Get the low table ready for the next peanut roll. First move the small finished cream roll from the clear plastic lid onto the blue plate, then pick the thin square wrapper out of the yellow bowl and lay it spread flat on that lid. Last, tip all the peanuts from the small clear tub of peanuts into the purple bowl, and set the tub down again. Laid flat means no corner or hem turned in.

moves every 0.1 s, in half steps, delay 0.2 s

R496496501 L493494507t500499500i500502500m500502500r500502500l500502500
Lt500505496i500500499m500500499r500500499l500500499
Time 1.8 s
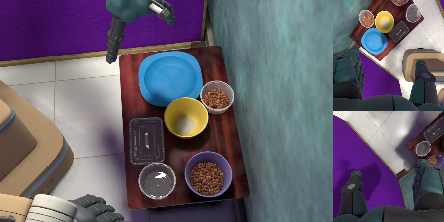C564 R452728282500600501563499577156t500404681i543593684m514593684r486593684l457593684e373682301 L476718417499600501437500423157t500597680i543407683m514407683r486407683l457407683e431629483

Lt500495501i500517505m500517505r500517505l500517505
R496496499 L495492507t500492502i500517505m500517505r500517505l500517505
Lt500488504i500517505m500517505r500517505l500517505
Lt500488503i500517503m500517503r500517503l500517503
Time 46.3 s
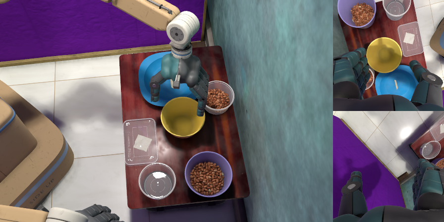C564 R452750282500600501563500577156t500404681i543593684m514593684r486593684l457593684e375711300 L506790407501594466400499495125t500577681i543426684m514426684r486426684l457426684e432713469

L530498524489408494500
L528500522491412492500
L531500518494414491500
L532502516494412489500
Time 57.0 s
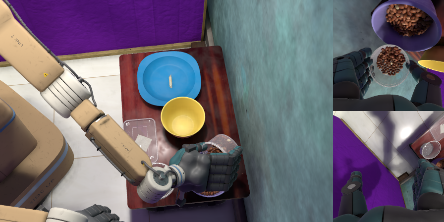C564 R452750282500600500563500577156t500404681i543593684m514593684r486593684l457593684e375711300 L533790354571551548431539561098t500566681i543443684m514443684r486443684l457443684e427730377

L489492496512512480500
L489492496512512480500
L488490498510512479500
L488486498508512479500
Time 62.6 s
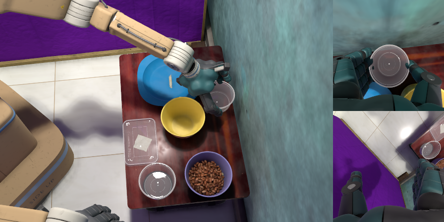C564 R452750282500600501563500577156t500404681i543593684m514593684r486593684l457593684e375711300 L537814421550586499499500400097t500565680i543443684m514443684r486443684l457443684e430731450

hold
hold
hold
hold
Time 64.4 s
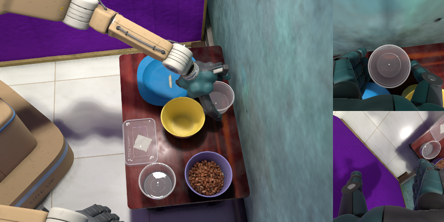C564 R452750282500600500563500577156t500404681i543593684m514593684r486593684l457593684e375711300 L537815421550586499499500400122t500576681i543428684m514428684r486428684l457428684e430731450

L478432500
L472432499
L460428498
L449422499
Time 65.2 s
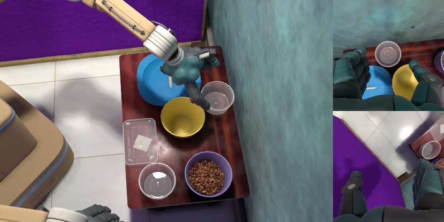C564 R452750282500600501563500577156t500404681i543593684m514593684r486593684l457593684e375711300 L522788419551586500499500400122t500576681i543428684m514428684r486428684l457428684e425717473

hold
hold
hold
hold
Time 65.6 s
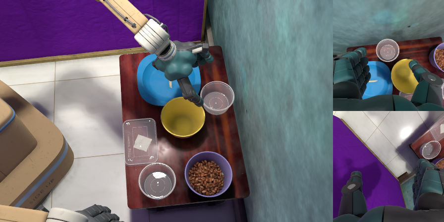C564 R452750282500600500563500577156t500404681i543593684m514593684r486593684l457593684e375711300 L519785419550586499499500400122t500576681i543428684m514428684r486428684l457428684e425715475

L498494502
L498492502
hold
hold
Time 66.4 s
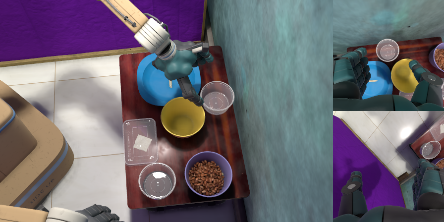C564 R452750282500600500563500577156t500404681i543593684m514593684r486593684l457593684e375711300 L519784419550587499499500400122t500576681i543428684m514428684r486428684l457428684e425715475

hold
hold
hold
hold
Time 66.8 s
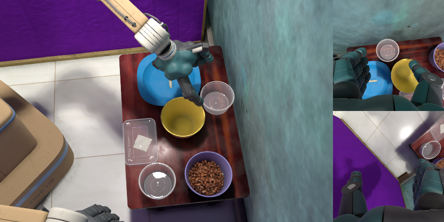C564 R452750282500600500563500577156t500404681i543593684m514593684r486593684l457593684e375711300 L519784419550587499499500400122t500576681i543428684m514428684r486428684l457428684e425715475

done
